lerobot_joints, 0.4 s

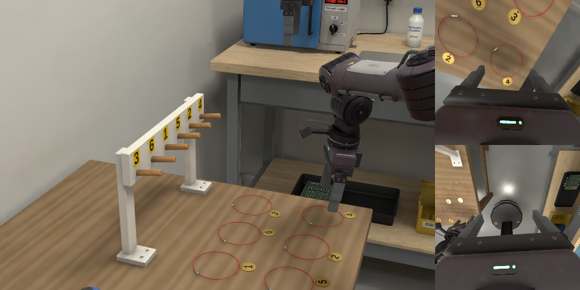R joints 129 14 -117 88 -75 38 159, 508 -60 336, 0 0 -100, 0 -100 0, 110. L joints 62 63 -87 123 -74 -29 160, 365 229 59, 13 1 -99, 24 -97 2, 100. Torso joints 772. Camera 307 1376 667, 24 -88 -40, -96 -27 0
{"right_j1.pos": 128.7, "right_j2.pos": 14.1, "right_j3.pos": -117.5, "right_j4.pos": 87.7, "right_j5.pos": -75.3, "right_j6.pos": 37.8, "right_j7.pos": 159.3, "right_grip.pos": 100, "left_j1.pos": 62.4, "left_j2.pos": 62.6, "left_j3.pos": -87.5, "left_j4.pos": 122.6, "left_j5.pos": -73.5, "left_j6.pos": -29.2, "left_j7.pos": 159.6, "left_grip.pos": 91, "t1.pos": 772.2}

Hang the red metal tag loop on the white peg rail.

{"right_j1.pos": 128.7, "right_j2.pos": 14.1, "right_j3.pos": -117.5, "right_j4.pos": 87.6, "right_j5.pos": -75.3, "right_j6.pos": 37.8, "right_j7.pos": 159.3, "right_grip.pos": 100, "left_j1.pos": 61.5, "left_j2.pos": 58.9, "left_j3.pos": -87.5, "left_j4.pos": 114.0, "left_j5.pos": -74.0, "left_j6.pos": -23.4, "left_j7.pos": 156.5, "left_grip.pos": 91, "t1.pos": 772.2}
